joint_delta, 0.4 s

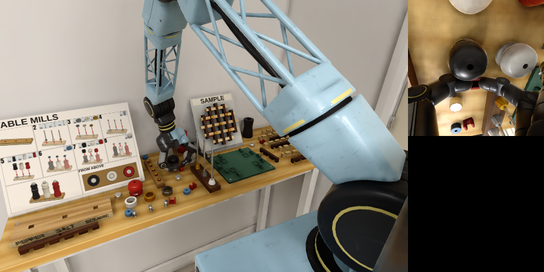R joints -26 45 -16 102 -1 38 98, 707 101 14, -2 -22 -98, 11 -97 22, 9, tips 0 -18 157, 30 111 167, 0 14 159, -30 112 167. Torso joints 524. Base. Camera -73 313 547, 83 -34 -44, -38 -93 -1

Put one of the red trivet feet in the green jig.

R497479496502498518497491t500505497i500503498m500494497r500502499
